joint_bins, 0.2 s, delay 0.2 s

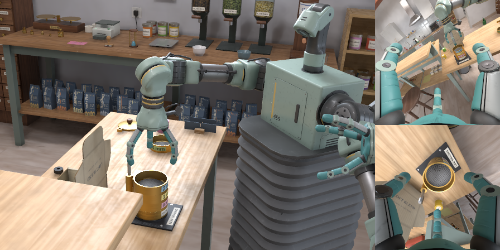R joints 97 7 -78 68 -138 131 122, 564 -8 198, 2 0 -100, 31 95 1, 117, tips 0 -67 147, 57 33 147, -57 33 147. L joints 19 44 77 144 -101 120 -120, 268 340 344, 80 -60 -7, -60 -80 -4, 142, tips 0 82 147, 71 -41 147, -71 -41 147. Torso joints 350. Base. Camera 1004 1058 801, -42 -81 -40, -90 44 4

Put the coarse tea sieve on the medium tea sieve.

127 162 125 186 129 112 97 211 128 128 128 128 128 128 128 128 128 128 128 128 128 128 128 127 255 128 128 128 128 128 128 128 128 128 128 128 128 128
